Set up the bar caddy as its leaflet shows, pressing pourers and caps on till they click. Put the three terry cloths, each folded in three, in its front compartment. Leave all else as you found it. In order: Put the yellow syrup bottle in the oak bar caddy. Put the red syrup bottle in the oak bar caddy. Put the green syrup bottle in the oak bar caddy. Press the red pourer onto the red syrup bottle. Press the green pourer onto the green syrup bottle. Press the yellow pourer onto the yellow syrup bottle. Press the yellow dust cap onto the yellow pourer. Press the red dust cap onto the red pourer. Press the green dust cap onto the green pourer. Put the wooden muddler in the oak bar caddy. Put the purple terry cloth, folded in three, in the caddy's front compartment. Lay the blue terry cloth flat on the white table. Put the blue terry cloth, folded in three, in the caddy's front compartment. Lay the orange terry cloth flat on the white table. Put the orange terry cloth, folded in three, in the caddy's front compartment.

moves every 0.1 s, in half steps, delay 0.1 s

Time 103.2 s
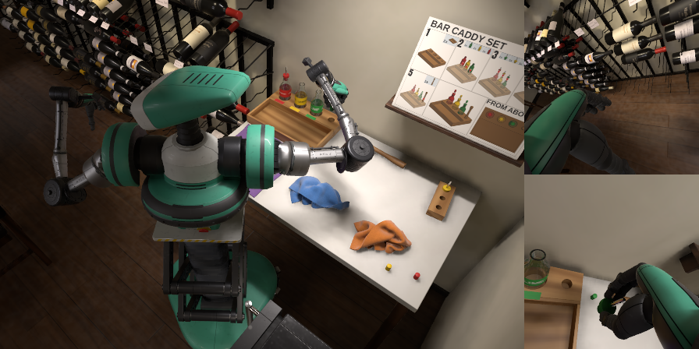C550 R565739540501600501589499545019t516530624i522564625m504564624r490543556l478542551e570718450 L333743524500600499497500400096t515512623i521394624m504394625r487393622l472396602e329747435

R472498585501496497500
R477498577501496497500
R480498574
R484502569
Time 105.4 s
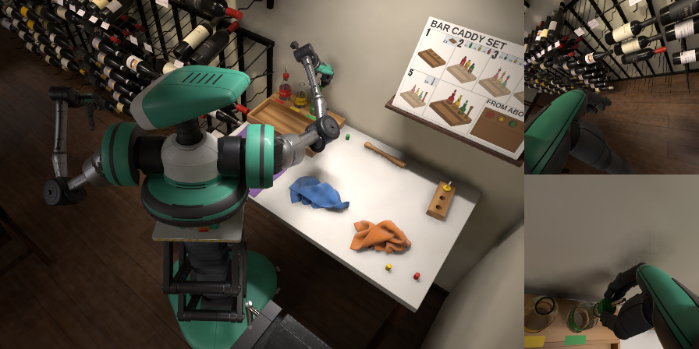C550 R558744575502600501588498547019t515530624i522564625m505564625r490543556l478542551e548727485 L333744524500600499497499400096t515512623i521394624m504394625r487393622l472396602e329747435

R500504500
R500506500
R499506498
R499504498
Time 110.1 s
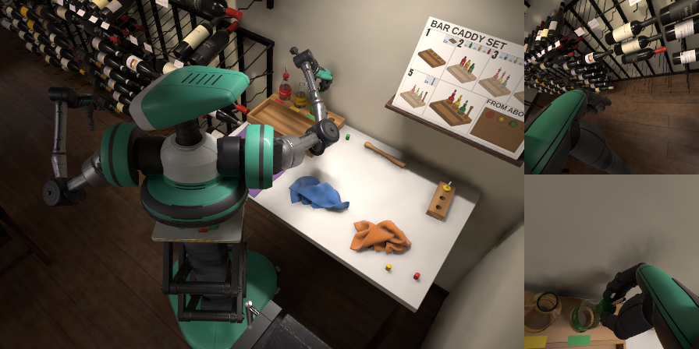C550 R558750575502600502588497547019t515530624i524563625m505564624r490543556l478542551e549730483 L333744524501600500497500400096t515512623i521394624m504394625r487393622l472396602e329747435

R500500500
R500498500
R502496499
hold
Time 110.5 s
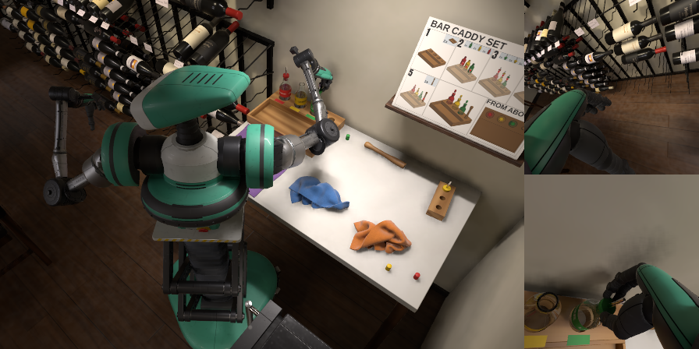C550 R558750575502600501588498547019t515530624i524563625m505564625r490543556l478542551e548729483 L333744524500600499497499400096t515512623i521394624m504394625r487393622l472396602e329747435

R500496500t504536483i496479491m501482491
R500496500
hold
hold
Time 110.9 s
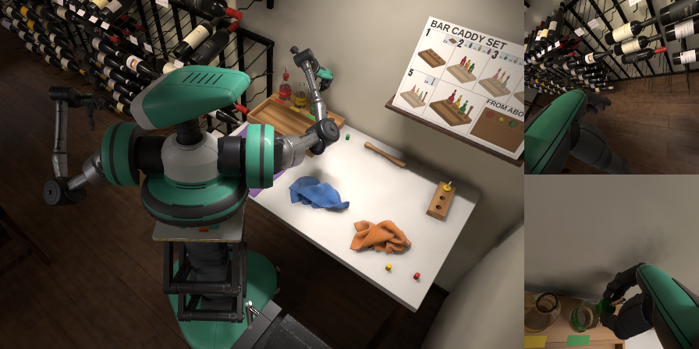C550 R558749575502600501588498547019t514530624i524563625m506564625r490543556l478542551e548729483 L333744524500600499497499400096t515512623i521394624m504394625r487393622l472396602e329747435

R500500500t502520494i498489497m500491497
R500502500t501500500i500500501m499500500
Rt500499500i500501500m500501500
Rt500499500i500502500m500501500
Rt500499499i500502499m500502499
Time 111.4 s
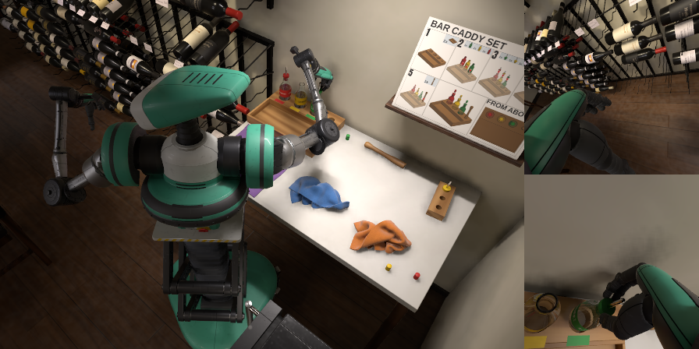C550 R558750575502600501588497547023t514527624i524564626m506566625r490543556l478542551e548729483 L333744524500600499497499400096t515512623i521394624m504394625r487393622l472396602e329747435

Rt500498500i500503500m500503500
Rt501493500i500507500m500508500r500499504l500499503
R499496498t501494500i500506500m500505500
R499478498t501497500m500502500r500498507l501498506
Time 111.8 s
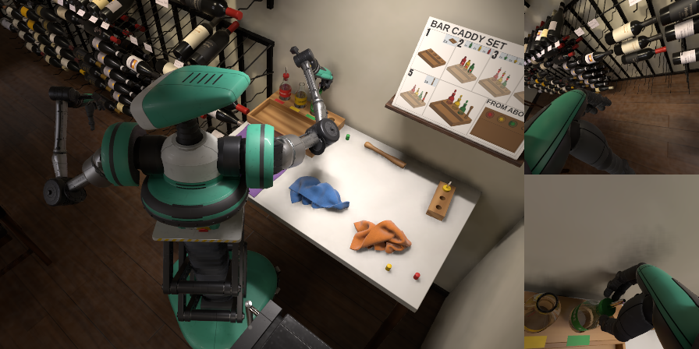C550 R558750576502600501588498547030t514524624i524568625m506570625r490542556l478542551e548729483 L333744524500600499497499400096t515512623i521394624m504394625r487393622l472396602e329747435

R499458498l500499503
R498444496i499500500r500500503l500500503
R497444495r500500502l500500502
R497452495r500500502
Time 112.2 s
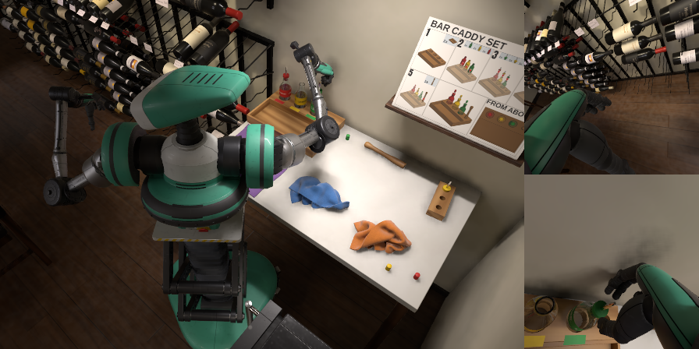C550 R558742575502600501588497547036t515521624i524572625m506572625r490541563l478540556e548727485 L333744524500600499497499400096t515512623i521394624m504394625r487393622l472396602e329747435

R499466494r500500502
R500482496r500500502l501500501
hold
hold
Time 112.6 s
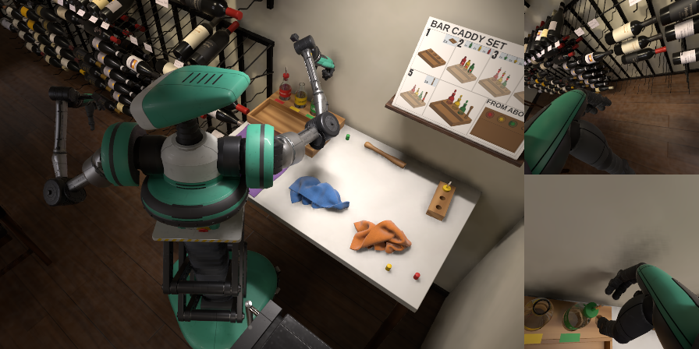C550 R558735574502600501588497547036t515521624i523572625m506572625r490541565l478540558e548724486 L333744524500600499497499400096t515512623i521394624m504394625r487393622l472396602e329747435

Rl500499501
R501500497t500497500i500504500m500504500
R502500478t500496500
R507502458
R511502443498502501500
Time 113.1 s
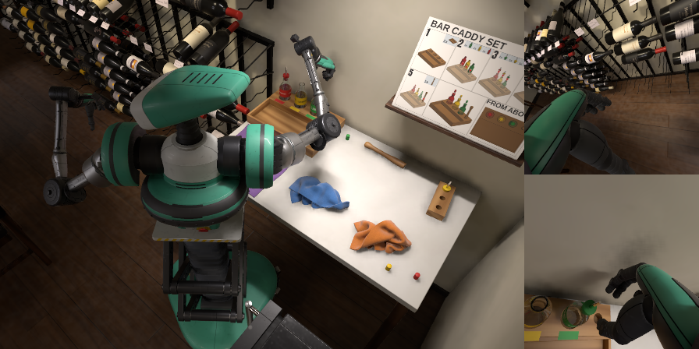C550 R558735571502600501588497547042t515518624i523575625m506575625r490541566l478539560e549724485 L333744524501600499497499400096t515512623i521394624m504394625r487393622l472396602e329747435

R512504437e538506451
R515504434499502503500
R518506430497504504500
R520508426497504504500
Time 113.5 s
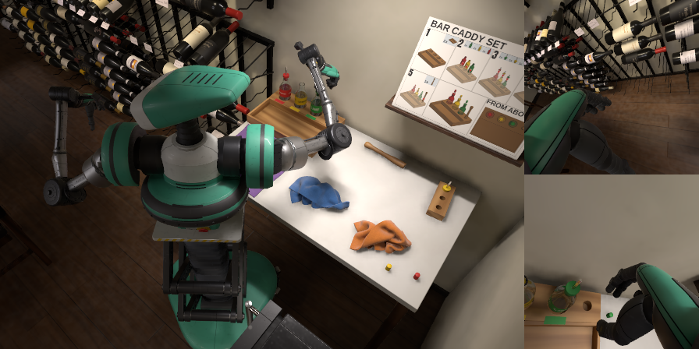C550 R561736558501600501589498546044t515517624i523576625m506576625r490541566l478539560e557726474 L333744524501600499497499400096t515512623i521394624m504394625r487393622l472396602e329747435

R524508424
R528510420498504501500
R528512420498504501500e541464409
R521508440e533454424
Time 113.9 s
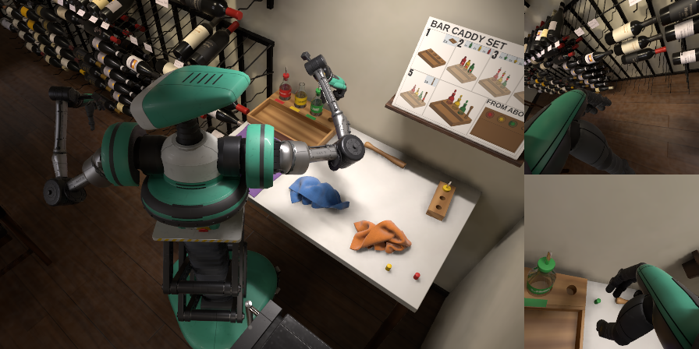C550 R566738542501600501590499543044t515517624i523576625m506576625r490541566l478539560e565725459 L333744524501600499497499400096t515512623i521394624m504394625r487393622l472396602e329747435

R513504464498502501500e521456449
R510504477e514460461
R509504478500502500500e512458462
R509506475501502502500e508466464
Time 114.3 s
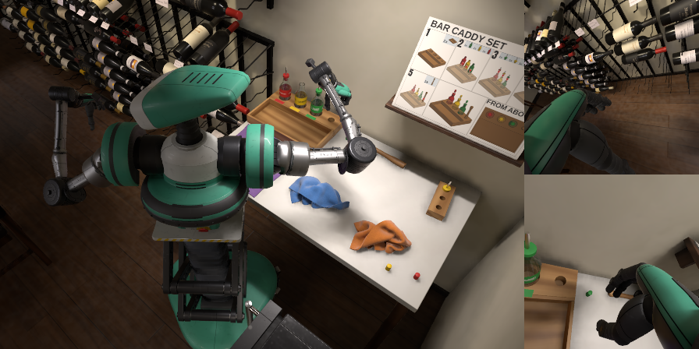C550 R568739534501600500590499543044t515517624i523576625m506576625r490541566l478539560e571716446 L333744524500600499497499400096t515512623i521394624m504394625r487393622l472396602e329747435

R508504476e504480473
R507502478e500512482
R509506475e492556488
R520512451500502500500e482596473
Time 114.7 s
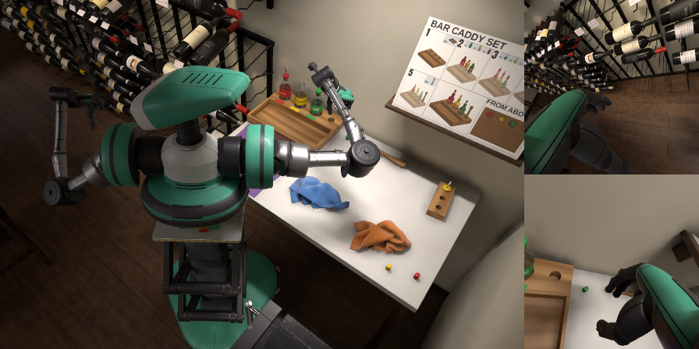C550 R569740529500600501591500542044t515517624i523576625m506576625r490541566l478539560e572713440 L333744524501600499497499400096t515512623i521394624m504394625r487393622l472396602e329747435

R533520424497504499500e471610452
R542528408497504499500e461604439
R544524407499504498500
R548526410497504499500
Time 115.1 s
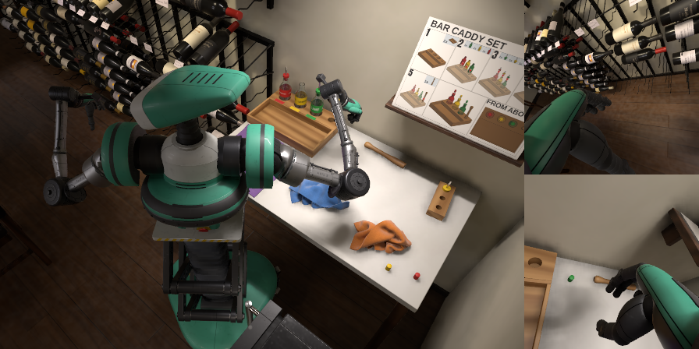C550 R577744514500600501592500540044t515517624i523576625m506576625r490541566l478539560e566734431 L333744524500600499497499400096t515512623i521394624m504394625r487393622l472396602e329747435

R553524416497504499500
R560526419498504501500
R566528423500504500500
R571528425499504498500
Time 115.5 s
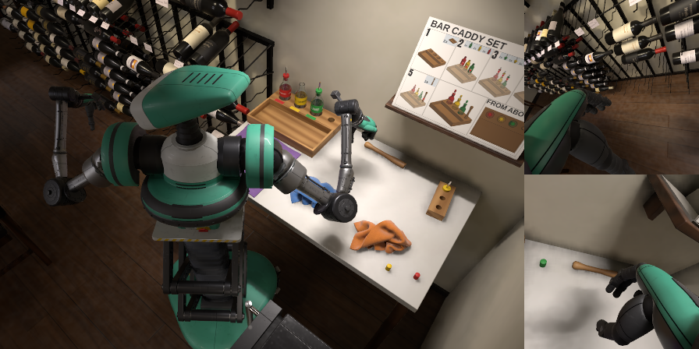C550 R589749496499600500593500537044t515517624i523576625m506576625r490541566l478539560e557747418 L333744524501600499497499400096t515512623i521394624m504394625r487393622l472396602e329747435

R575528427499504498500e469514458
R579528432500504500500e477508465
R583528434500504500500e482506473
R585528438500504500500e489502483
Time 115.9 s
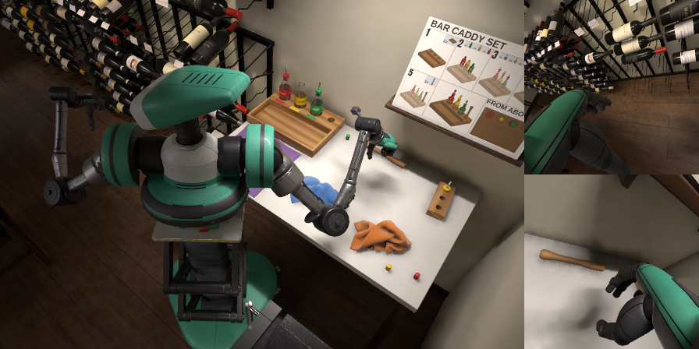C550 R605755481499600500594500535044t515517624i523576625m506576625r490541566l478539560e550751409 L333744524501600499497499400096t515512623i521394624m504394625r487393622l472396602e329747435

R585528442499504498500
R583528448499504498500
R583526452e506500511
R583522459502504499500
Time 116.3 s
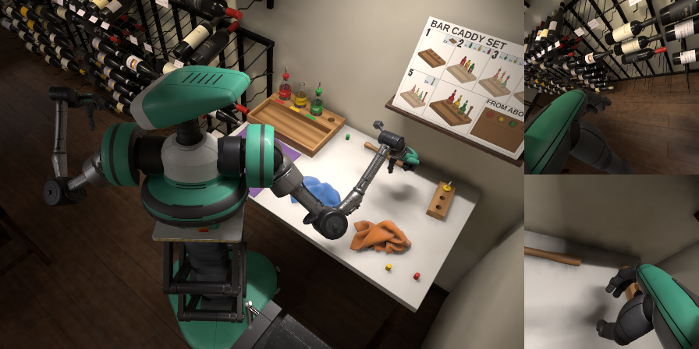C550 R624760469499600500595501533044t515517624i523576625m506576625r490541566l478539560e548751406 L333744524501600499497499400096t515512623i521394624m504394625r487393622l472396602e329747435

R580520463
R576518468499504498500
R576516472
R578514477
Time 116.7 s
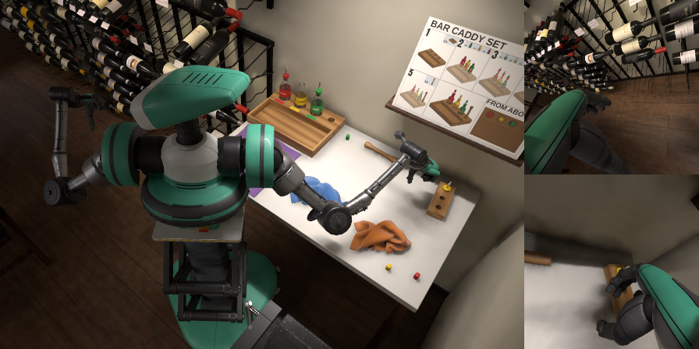C550 R640765461498600499595502530044t515517624i523576625m506576625r490541566l478539560e552749410 L333744524501600499497499400096t515512623i521394624m504394625r487393622l472396602e329747435

R581514483
R579512493501500497500
R575510502
R567506512
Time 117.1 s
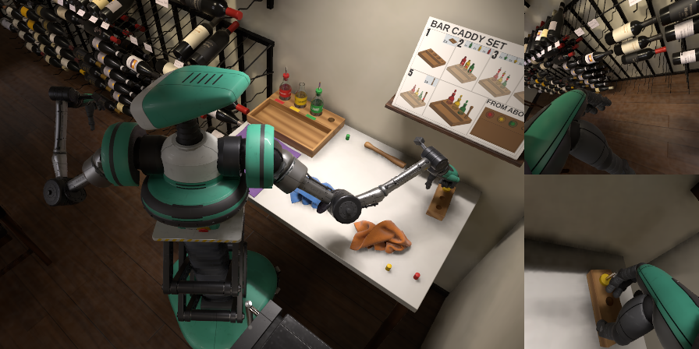C550 R657768458498600500595502531044t515517624i523576625m506576625r490541566l478539560e559742416 L333744524501600499497499400096t515512623i521394624m504394625r487393622l472396602e329747435

R558502521
R551500530
R546498528
R530494518
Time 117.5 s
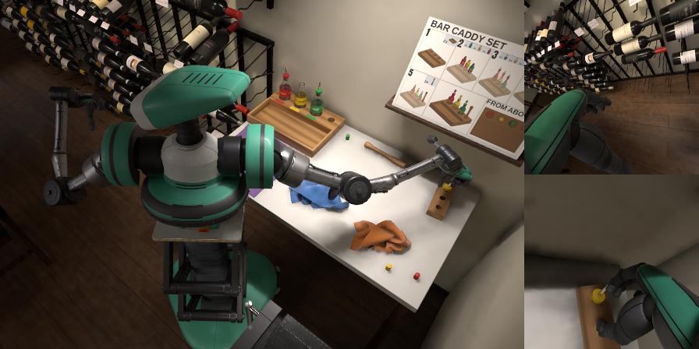C550 R669769462498600499595502531044t515517624i523576625m506576625r490541566l478539560e567731426 L333744524500600499497499400096t515512623i521394624m504394625r487393622l472396602e329747435

hold
hold
hold
hold
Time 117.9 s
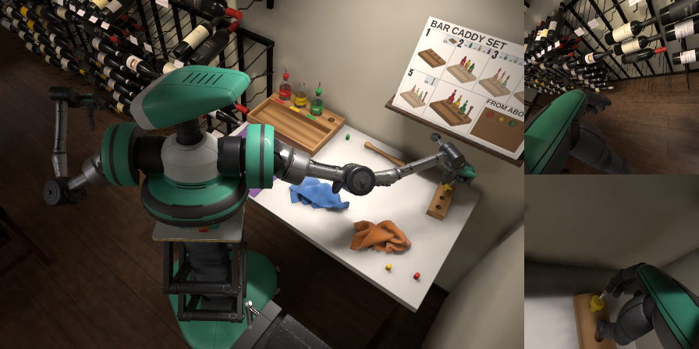C550 R672768463499600499595501531044t515517624i523576625m506576625r490541566l478539560e569726430 L333744524500600499497499400096t515512623i521394624m504394625r487393622l472396602e329747435

hold
hold
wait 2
R499500503
hold
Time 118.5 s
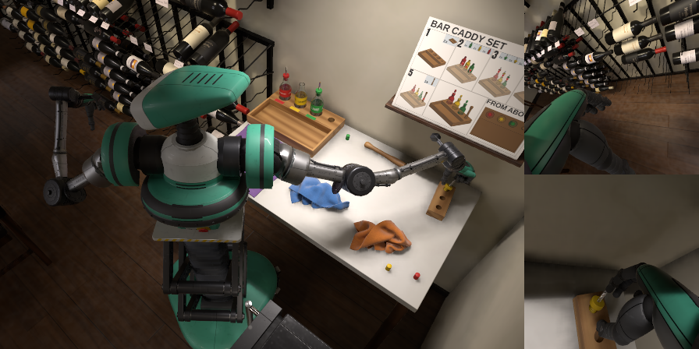C550 R672768464499600499595501530044t515517624i523576625m506576625r490541566l478539560e569726430 L333744524500600499497499400096t515512623i521394624m504394625r487393622l472396602e329747435

hold
hold
R499496498
R496492497
R494492497
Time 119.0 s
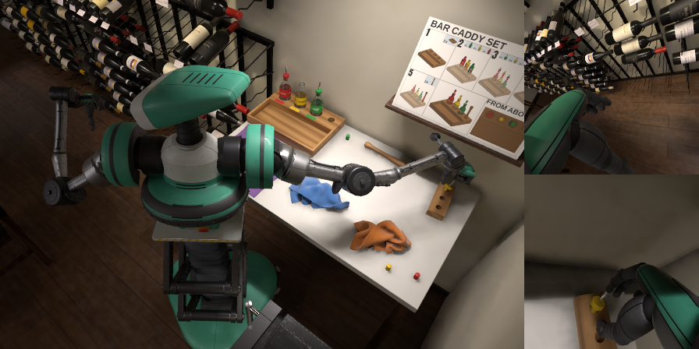C550 R672768464499600500595501530044t515517624i523576625m506576625r490541566l478539560e569726430 L333744524500600499497499400096t515512623i521394624m504394625r487393622l472396602e329747435

R494492497
R494494497
R494494497
R494494497
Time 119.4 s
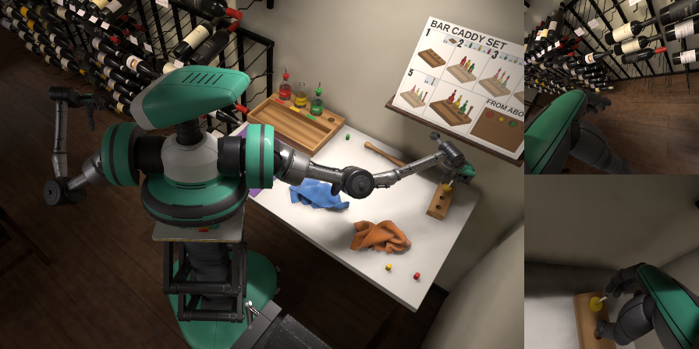C550 R670766463500600500595500531044t515517624i523576625m506576625r490541566l478539560e568728428 L333744524500600499497499400096t515512623i521394624m504394625r487393622l472396602e329747435

R495494496
hold
hold
hold
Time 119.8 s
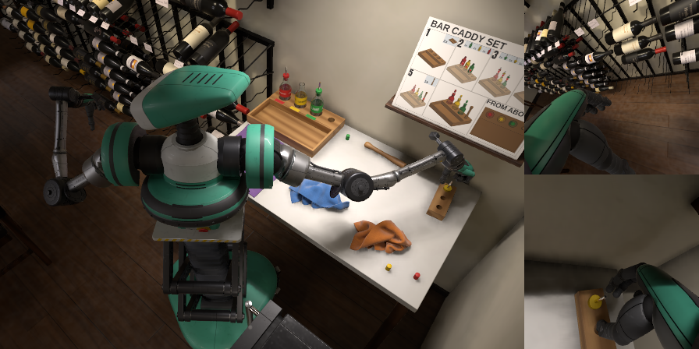C550 R669766462500600500595501530044t515517624i523576625m506576625r490541566l478539560e568729427 L333744524500600499497499400096t515512623i521394624m504394625r487393622l472396602e329747435

hold
R508502507500502500500
R515504512500506500500
R518506513500506500500
R515512508500506500500
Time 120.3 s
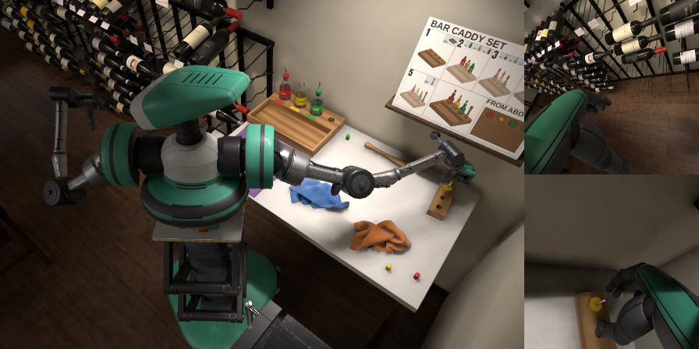C550 R671766464499600500596501529044t515517624i523576625m506576625r490541566l478539560e569727429 L333744524500600499497499400096t515512623i521394624m504394625r487393622l472396602e329747435

R512518505
R506526503
R503530501
R500530500
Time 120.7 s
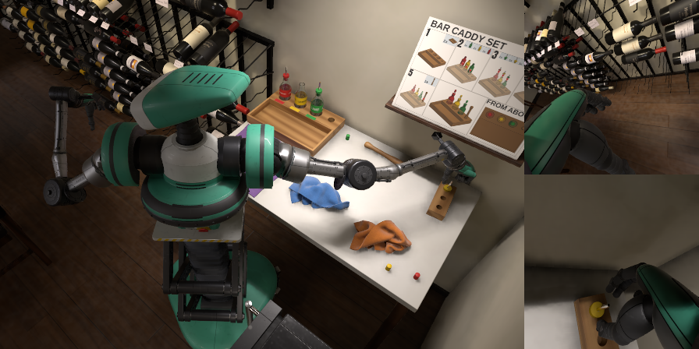C550 R674770465499600500597501526044t515517624i523576625m506576625r490541566l478539560e570724433 L333744524500600499497499400096t515512623i521394624m504394625r487393622l472396602e329747435

R500524500
R498520501
R499512503
hold
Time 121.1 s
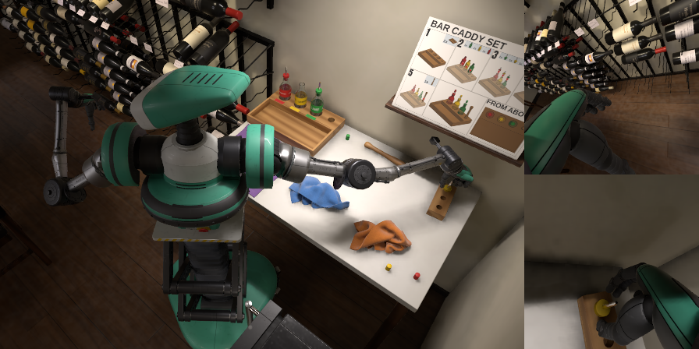C550 R674775465499600500596501526044t515517624i523576625m506576625r490541566l478539560e570725435 L333744524500600499497499400096t515512623i521394624m504394625r487393622l472396602e329747435

hold
hold
R501500497
R501502497
R501504497
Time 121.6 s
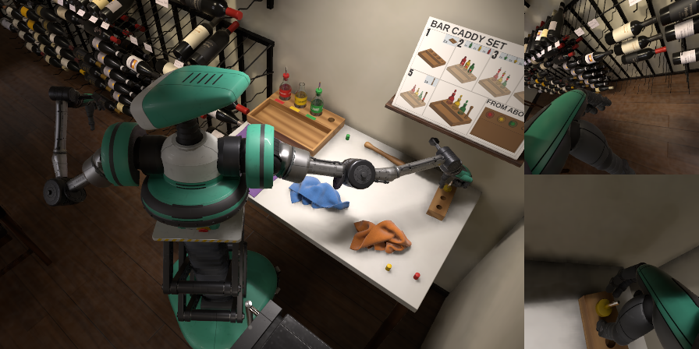C550 R674776465499600500597501526044t515517624i523576625m506576625r490541566l478539560e570725435 L333744524500600499497499400096t515512623i521394624m504394625r487393622l472396602e329747435

R502506499
R502504499
R500504500
R500506500
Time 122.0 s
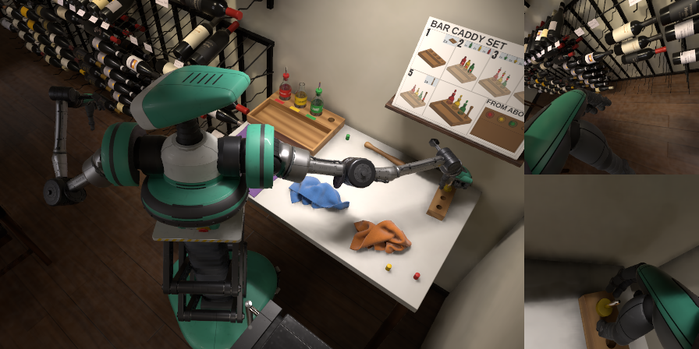C550 R674777465499600500597501526044t515517624i523576625m506576625r490541566l478539560e570724436 L333744524500600499497499400096t515512623i521394624m504394625r487393622l472396602e329747435

R500506500
R500504500
R500504500
R499506498
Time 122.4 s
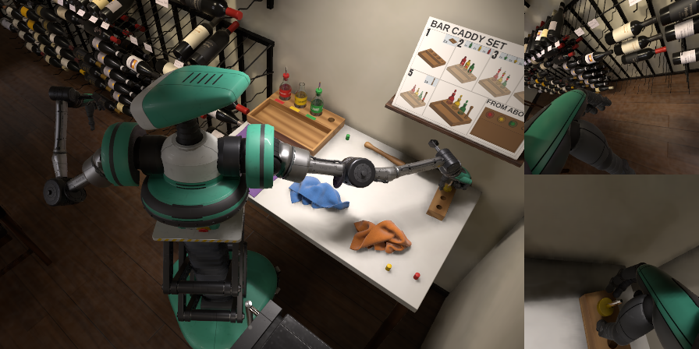C550 R674779465499600500596501526044t515517624i523576625m506576625r490541566l478539560e570725436 L333744524500600499497499400096t515512623i521394624m504394625r487393622l472396602e329747435

R500506500
R500506500
R500504500
R500506500
